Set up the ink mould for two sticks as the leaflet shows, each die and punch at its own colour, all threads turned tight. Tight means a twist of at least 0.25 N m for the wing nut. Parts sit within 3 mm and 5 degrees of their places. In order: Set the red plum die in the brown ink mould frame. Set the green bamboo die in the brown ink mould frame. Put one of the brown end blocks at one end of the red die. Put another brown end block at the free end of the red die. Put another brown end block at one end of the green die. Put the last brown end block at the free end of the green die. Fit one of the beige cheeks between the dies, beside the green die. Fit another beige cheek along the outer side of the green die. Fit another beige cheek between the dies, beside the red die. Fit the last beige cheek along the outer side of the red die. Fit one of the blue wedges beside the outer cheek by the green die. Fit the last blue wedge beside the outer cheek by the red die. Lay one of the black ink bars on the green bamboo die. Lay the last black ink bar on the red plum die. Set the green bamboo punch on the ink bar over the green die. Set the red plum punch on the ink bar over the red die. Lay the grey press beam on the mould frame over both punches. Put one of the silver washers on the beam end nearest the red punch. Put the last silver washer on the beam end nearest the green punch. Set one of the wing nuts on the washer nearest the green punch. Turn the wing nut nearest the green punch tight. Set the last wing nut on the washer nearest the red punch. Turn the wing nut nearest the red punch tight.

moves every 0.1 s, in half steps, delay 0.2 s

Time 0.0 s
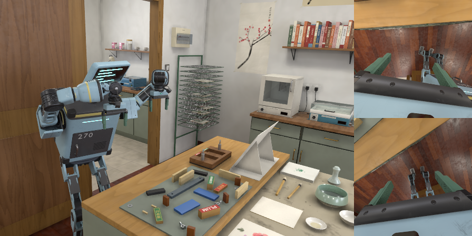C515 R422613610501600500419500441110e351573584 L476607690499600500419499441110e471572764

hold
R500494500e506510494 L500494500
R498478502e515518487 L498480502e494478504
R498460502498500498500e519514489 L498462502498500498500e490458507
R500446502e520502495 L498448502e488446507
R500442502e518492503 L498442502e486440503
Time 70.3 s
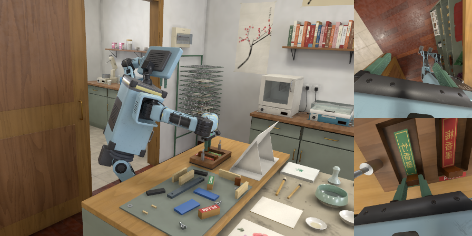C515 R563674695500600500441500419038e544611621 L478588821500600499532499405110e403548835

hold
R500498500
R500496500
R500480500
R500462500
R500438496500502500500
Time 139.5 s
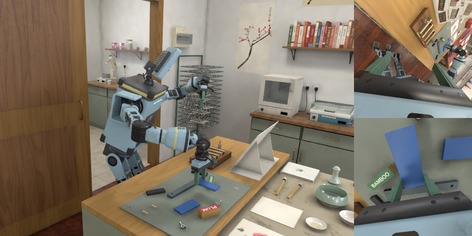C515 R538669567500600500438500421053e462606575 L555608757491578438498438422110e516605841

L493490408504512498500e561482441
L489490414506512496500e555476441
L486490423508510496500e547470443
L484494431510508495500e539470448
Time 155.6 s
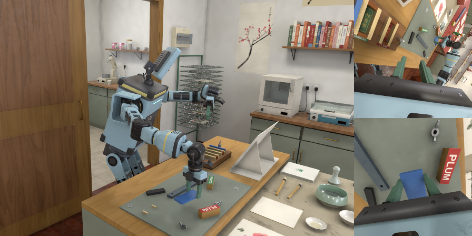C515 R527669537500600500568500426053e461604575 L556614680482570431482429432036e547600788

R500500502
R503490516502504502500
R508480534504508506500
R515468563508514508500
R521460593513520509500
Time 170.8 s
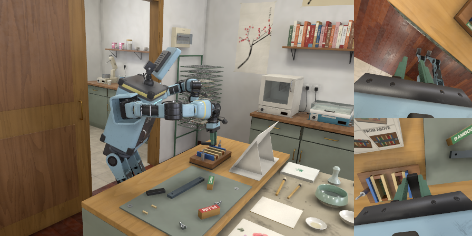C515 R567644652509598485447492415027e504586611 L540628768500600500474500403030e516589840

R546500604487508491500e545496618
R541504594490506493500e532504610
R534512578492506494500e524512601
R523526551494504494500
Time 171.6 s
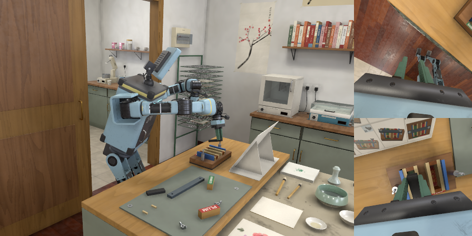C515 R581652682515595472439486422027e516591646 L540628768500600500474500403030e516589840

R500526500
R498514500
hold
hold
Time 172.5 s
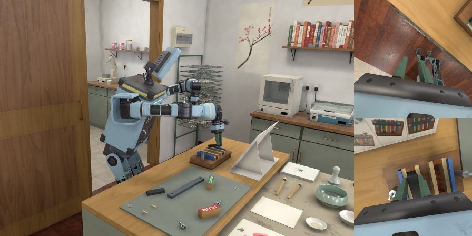C515 R581659681516594471438487422027e516595646 L540628768500600500474500403030e516589840

R500506500
hold
R500502502
R500502502
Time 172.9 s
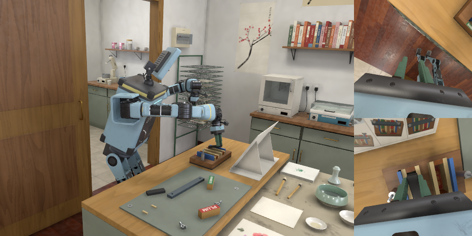C515 R581661681517594470438487422027e516596646 L540628768500600500474500403030e516589840

R500504502
R500508500502500498500
R500516498510496493500
R498524498515494489500
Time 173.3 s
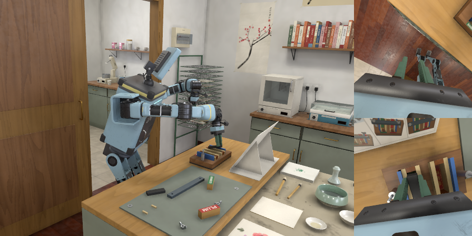C515 R581661682517594471438487422027e516596646 L540628768500600500474500403030e516589840

R498528498515494489500e494506458
R498526502510496493500
R498516502506498498500
hold
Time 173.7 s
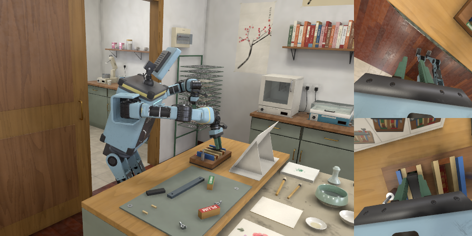C515 R581667681525595480441499419027e515598638 L540628768500600500474500403030e516589840

R500500500500500500500
hold
R500500500500500500510
R500500500500500500507
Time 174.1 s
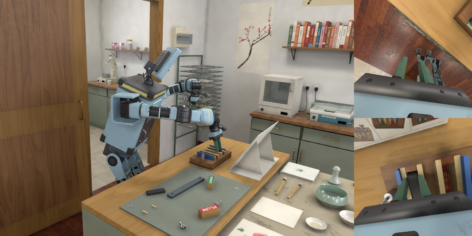C515 R580668682525595482441500419027e515599638 L540628768500600500474500403030e516589840

hold
hold
hold
R500498500
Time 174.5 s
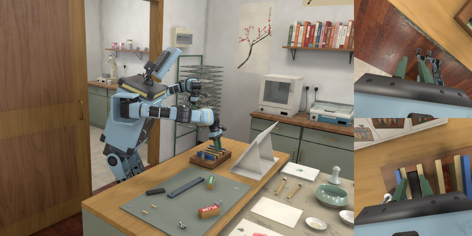C515 R580668682525595482441500419034e515599638 L540628768500600500474500403030e516589840

R500494500
R500478500
R498462498
R493446488500498500500
R485436477500494502503
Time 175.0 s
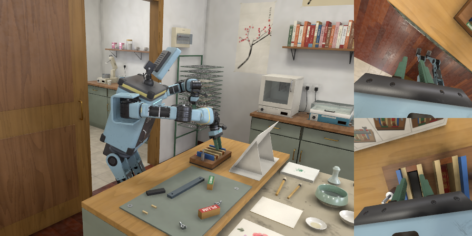C515 R580664681525595482441500419034e515596637 L540628768500600500474500403030e516589840

R465448454502488504500e480460433
R448470431502484504503
R435488411502480506500
R429496406504476508503
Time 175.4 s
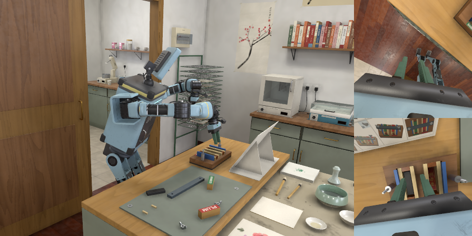C515 R573653672525596485448500414040e510589623 L540629769499600500474500403030e516589840

R425500404504474508500e430494390
R425502402502476508500e422494398
R427502402502476508500e417498406
R425504402503476510500e409504413
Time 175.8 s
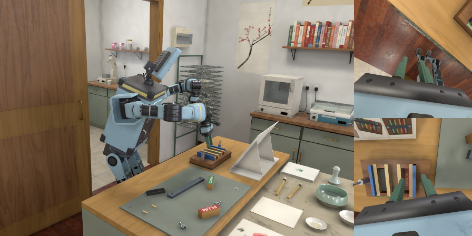C515 R557652651523597492465500406043e495587599 L540628768500600500474500403030e516589841

R427504404503476510500e406506423
R427508402500476508500e400510431
R425518402500476508500e399516441
R427516404500476508500e397514452
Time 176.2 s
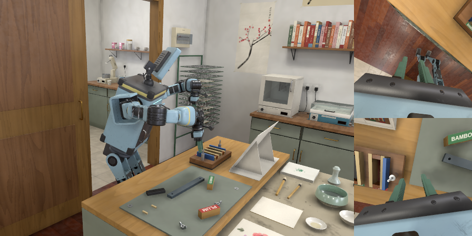C515 R541654630518598497483500401043e474589581 L540629768499600500474500403030e516589840

R427520404501476510500e398516460
R427520404498476508500e400518469
R427520404498476508500e401518477
R427518404498476508500
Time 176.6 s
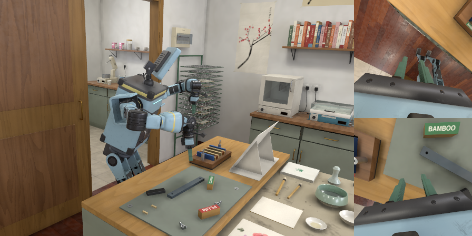C515 R524658609512599500501500400043e451593572 L540629768499600500474500403030e516589840

R427520402498476508500
R429520402498476508500
R429518404498476508500
R429520406496476508500
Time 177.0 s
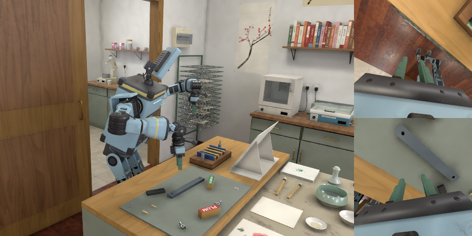C515 R508662588507600501519500402043e430597570 L540628768499600500474500403030e516589841

R433524410496478508500
R442528421498480506500
R459536446498486504500
R478542469498492502500
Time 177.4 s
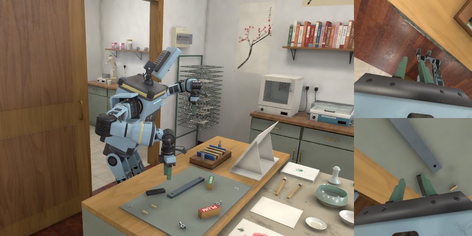C515 R493667568501600501535501406043e417599571 L540628768500600500474500403030e516589841

R491536486
R498526496
hold
R500504502
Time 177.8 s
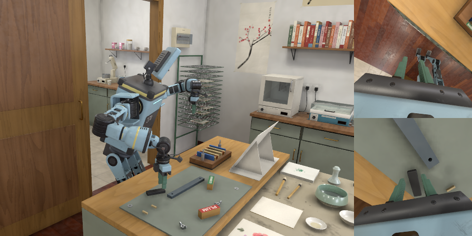C515 R490675564500600500539500408043e416599571 L540628768500600500474500403030e516589840

hold
R500500500
hold
R500502500
R500506500
R500514500
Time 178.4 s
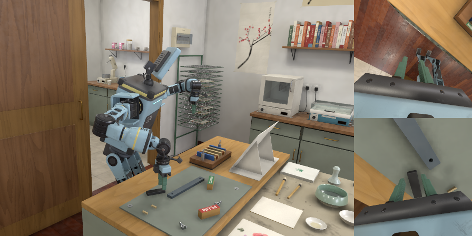C515 R490676564500600500539500408043e417599571 L540628768500600500474500403030e516589840

R500520502
R500520502
R500516500
hold
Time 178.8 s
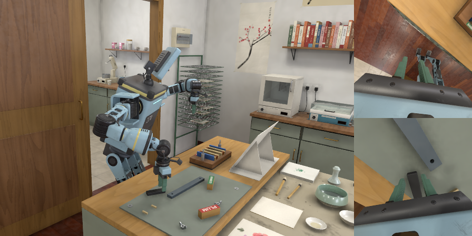C515 R490679564500600500539500408043e418600571 L540628768500600500474500403030e516589840

R500502500
R500500500500500500482
hold
hold
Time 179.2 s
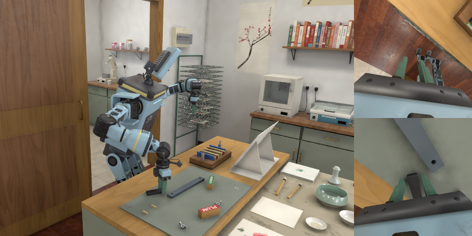C515 R490680564500600500538500408043e418600571 L540628768500600500474500403030e516589840

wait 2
R500500500500500500496
R500498500
R500488500
R500474500
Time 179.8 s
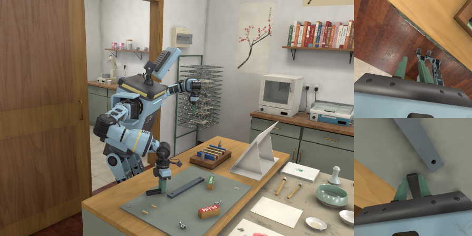C515 R490680564500600500538500408027e418600571 L540628768500600500474500403030e516589840

R500456500
R502444500
R500450500
R500466500
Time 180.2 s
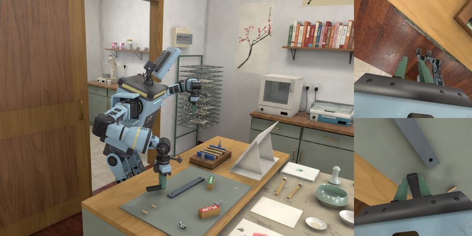C515 R490670564500600500539500408027e416599572 L540628768500600500474500403030e516589840

R500482500
hold
hold
hold
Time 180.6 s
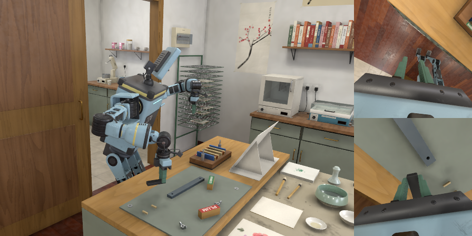C515 R490667564500600500539500408027e415599572 L540628768500600500474500403030e516589840

R506486508500504500500
R517470521500506498500
R534458544502512498500
R550454567504518496500
R565462585506524494500
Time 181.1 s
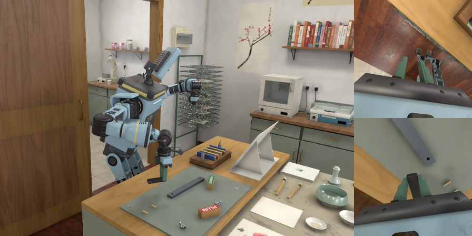C515 R493663568501600500535500406027e417598571 L540628768500600500474500403030e516589840

R573472596508528494500
R578478600506528494500
R578478602506528492500e584488499
R576478602505530490500e586484505
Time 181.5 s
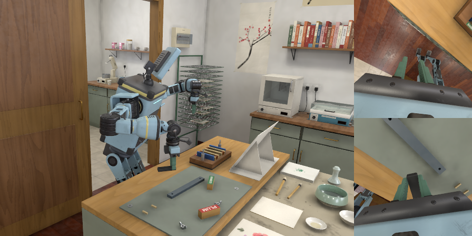C515 R507655587506600504517503401027e431597570 L540628768500600500474500403030e516589840

R576476602505530490500
R578478600506528492500
R578480600504528492500
R578478600503530490500e600482533
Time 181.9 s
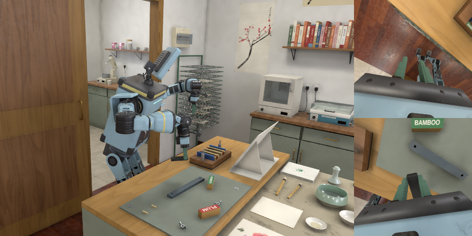C515 R524650609513599505495506400027e452594572 L540628768500600500474500403030e516589840

R578478600503530490500e602482542
R578482600501530490500e603484552
R578488600501530490500e601490561
R580492600501530488500e598490571
